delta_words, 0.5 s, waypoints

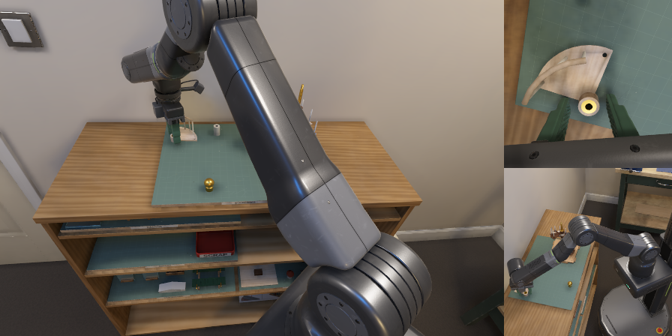R -202 517 703, 0 100 -1, 48 -1 -87, 44. Base. Camera 1409, 5 67 74, 100 -7 0

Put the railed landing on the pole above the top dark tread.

R right 1 down 2 B500500500
